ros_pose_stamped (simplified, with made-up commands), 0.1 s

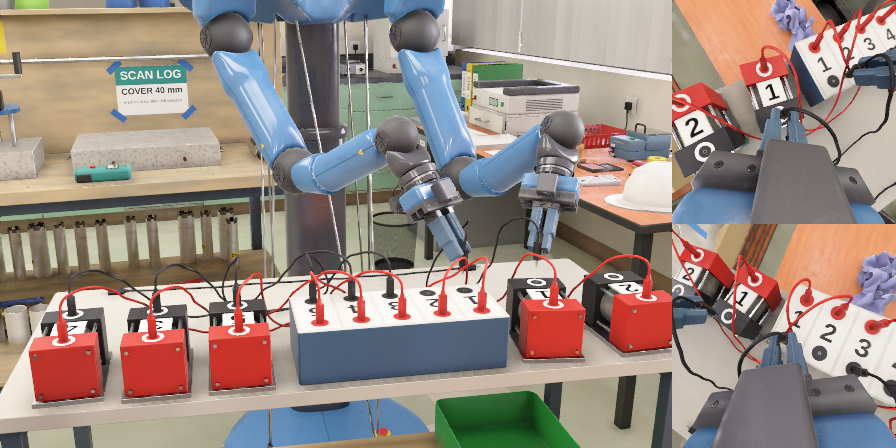R 671 144 995, 51 36 -78, 58 -81 0, 13. L 659 293 994, 51 -36 -78, -58 -82 0, 13. Base. Camera 1793 -228 1399, -95 14 -29, 15 99 -1
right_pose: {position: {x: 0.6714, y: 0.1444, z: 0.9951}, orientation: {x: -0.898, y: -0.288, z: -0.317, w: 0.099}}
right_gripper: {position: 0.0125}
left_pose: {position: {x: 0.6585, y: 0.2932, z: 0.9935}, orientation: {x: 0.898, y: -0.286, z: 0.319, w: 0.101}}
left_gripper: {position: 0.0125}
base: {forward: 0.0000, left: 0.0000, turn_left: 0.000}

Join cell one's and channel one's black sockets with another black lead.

right_pose: {position: {x: 0.6757, y: 0.1458, z: 0.9850}, orientation: {x: -0.897, y: -0.284, z: -0.324, w: 0.101}}
right_gripper: {position: 0.0000}
left_pose: {position: {x: 0.6617, y: 0.2928, z: 0.9850}, orientation: {x: 0.896, y: -0.284, z: 0.326, w: 0.103}}
left_gripper: {position: 0.0000}
